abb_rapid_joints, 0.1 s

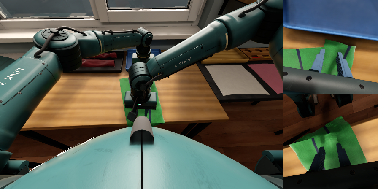R joints 108 9 -116 115 -82 62 -78, 323 3 27, 0 0 -100, 5 100 0, 30. L joints 91 0 -106 51 98 -76 48, 580 -8 26, 7 -1 -100, -4 -100 0, 30. Torso joints 312. Base. Head 0 52. Camera 105 0 433, 62 0 -78, 0 -100 0
T_ROB_R: MoveAbsJ [107.9,9.3,-116.3,114.8,-82.4,62.2,-77.8], vmax, fine, tool0;
T_ROB_R: g_MoveTo 30.0;
T_ROB_L: MoveAbsJ [91.4,-0.5,-105.8,50.9,98.1,-75.7,48.3], vmax, fine, tool0;
T_ROB_L: g_MoveTo 30.0;
Set_torso [311.7];
Set_base [0.0,0.0,0.0];
Set_head [0.1,51.7];

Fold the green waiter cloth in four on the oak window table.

T_ROB_R: MoveAbsJ [107.5,9.6,-117.0,115.0,-83.3,61.8,-77.6], vmax, fine, tool0;
T_ROB_L: MoveAbsJ [90.7,-1.1,-105.8,50.0,98.1,-75.8,48.1], vmax, fine, tool0;
